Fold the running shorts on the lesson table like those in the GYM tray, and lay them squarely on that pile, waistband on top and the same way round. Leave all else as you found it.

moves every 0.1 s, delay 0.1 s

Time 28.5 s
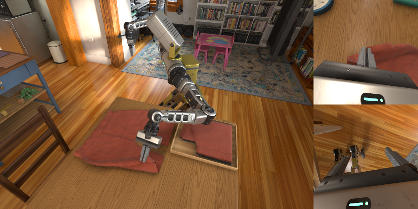C541 R445658599500600500478500598110e500606645 L486680355473577442409500542004e567657409

L475500510500504500500 B500500521
R500500499 L474500510500504500500 B500500522
R499500499 L473500509500504500500 B500500523
R499500499500499500500 L473500509500505500500 B500500524
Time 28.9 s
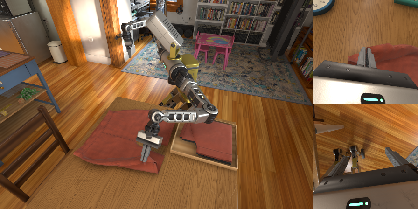C541 R441658592500600500472500596110e493606642 L486681355474577441409500541004e568654408

R499500499 L473500510500505500500 B500500524
R500500499 L472500511500505500500 B500500525
L470499511500505500500 B500500525
L470499510500505501500 B500500525
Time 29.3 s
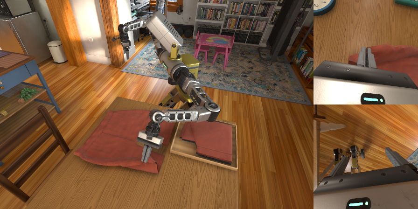C541 R436658584500600500464500593110e485606637 L487681355474577441409500541004e570650407

L470500511500505501500 B500500525
L469500511500505500500 B500500525
L469500511500505500500 B500500525
L469500511500505500500e478488497 B500500525
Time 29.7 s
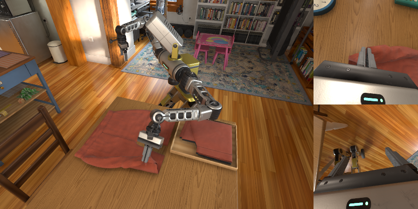C541 R433658575500600500457500590110e477606633 L488681355474577441409500541004e571646407

R500500499 L469499511500505500500 B500500525
L469498511500505500500 B500500525
L469501511500505500500 B500500525
L469500511500505500500 B500500525
